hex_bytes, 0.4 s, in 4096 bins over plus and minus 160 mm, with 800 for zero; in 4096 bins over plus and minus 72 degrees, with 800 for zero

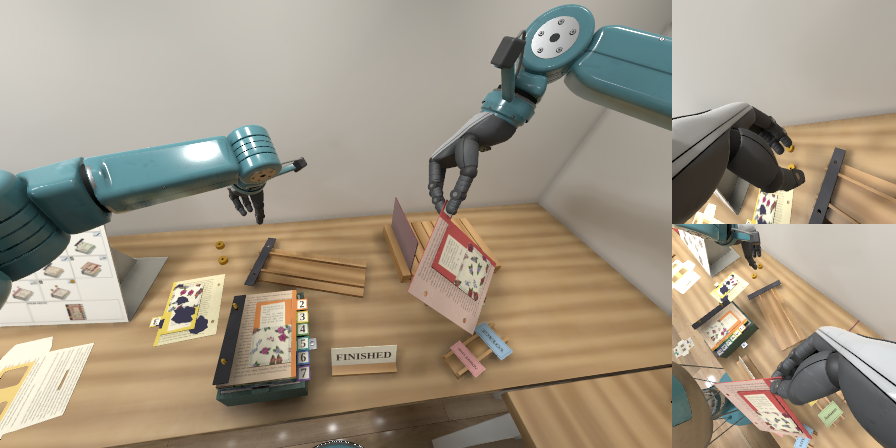R 171 232 282, -18 64 -74, -44 62 64, 0, tips 15 41 124, 20 52 125, 4 53 125. L -195 370 422, -2 100 2, 74 2 -68, 35, tips 15 -22 125, 22 -72 125, 4 -72 126. Base. Head -7 44. Camera 551, 0 69 72, 100 0 0

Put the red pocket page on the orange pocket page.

9DA9D79E08CCA17A0CFF68008008008008008007FE7FB7EE77F807BC78027EF537A30800800800800800800800800800800800800800800
